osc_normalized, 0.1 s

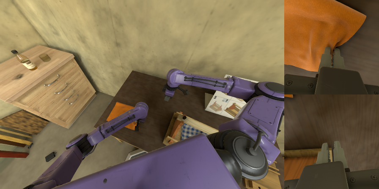R 412 -298 152, 1 -1 -100, 78 -63 1, 14. L 367 -63 15, 10 12 -99, -60 -79 -16, 8. Base. Head -17 55. Camera 117 -22 711, 55 -17 -82, -30 -95 0

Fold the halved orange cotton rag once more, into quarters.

[0.000, 0.000, 0.000, 0.000, 0.000, 0.000, 0.71, 0.002, 0.001, 0.028, 0.000, 0.000, 0.000, 0.91, 0.000, 0.000, 0.000, 0.000, 0.000]
